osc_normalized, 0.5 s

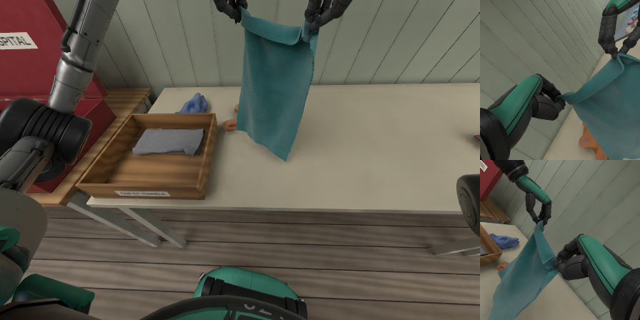R 578 -39 386, 41 30 -86, 67 54 51, 0, tips 15 44 122, 18 57 125, 3 54 124, -13 51 122, -28 53 109. L 637 129 387, 43 -27 -86, -70 50 -51, 0, tips 17 -48 120, 16 -63 126, 4 -54 125, -13 -51 122, -28 -53 109. Base. Head 12 42. Camera 146 18 465, 62 15 -77, 21 -98 -3

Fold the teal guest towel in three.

[0.266, -0.201, 0.320, 0.121, -0.148, -0.111, 1.00, 0.000, 0.000, 0.000, 0.000, 0.000, 0.000, 0.000, 0.000, 0.000, 0.000, 0.000, 0.000, 0.000, 0.000, 0.000, -0.006, -0.109, 0.318, -0.113, -0.161, 0.253, 1.00, 0.000, 0.000, 0.000, 0.000, 0.000, 0.000, 0.000, 0.000, 0.000, 0.000, 0.000, 0.000, 0.000, 0.000, 0.000, 0.000, 0.000, 0.000, 0.000, 0.000]
